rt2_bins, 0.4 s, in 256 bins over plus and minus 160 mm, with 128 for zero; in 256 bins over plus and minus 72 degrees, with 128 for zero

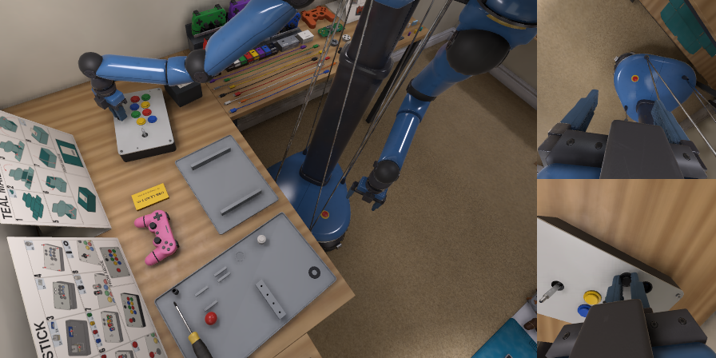R 370 -715 850, -1 0 -100, -8 -100 0, 17. L 180 215 722, 0 0 -100, 0 -100 0, 94. Base. Camera 797 32 1734, -45 -15 -88, -45 89 8

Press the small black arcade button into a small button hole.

0 128 128 128 128 128 128 167 128 128 128 128 128 128 0 128 128 128
